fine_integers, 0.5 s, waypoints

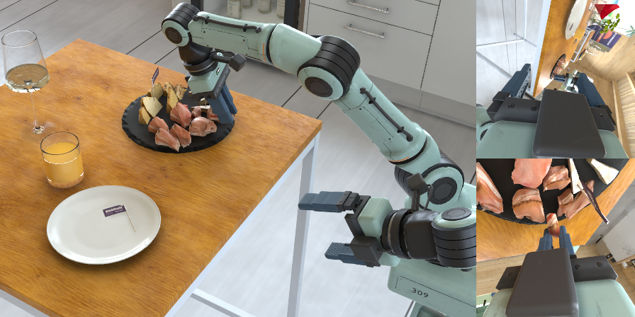R 15 -596 47, -20 33 -92, -96 -23 13, 17. L 307 -250 137, -10 -89 -45, 12 -46 88, 94. Camera 1014 -2 864, -68 -38 -63, -51 86 2
1468,-59582,4706,-22973,18593,5588,1749,30652,-25019,13666,20439,607,-1788,9400

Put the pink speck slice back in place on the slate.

1590,-59773,3437,-22426,18875,4199,1578,30657,-25021,13668,20439,604,-1784,9400
